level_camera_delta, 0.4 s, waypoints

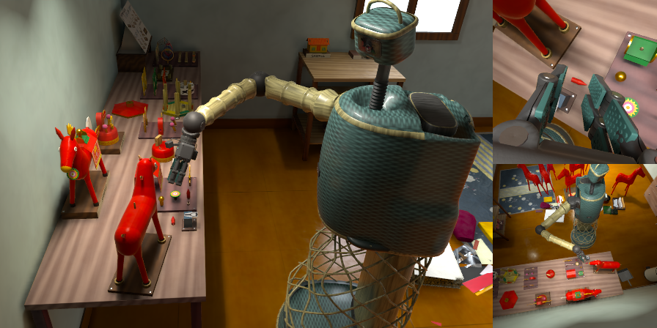R -236 982 1396, -30 85 -43, -25 36 90, 32. Base. Camera 1153, 2 54 84, 100 -4 0

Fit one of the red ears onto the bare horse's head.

R497518494501548482500 B500500500
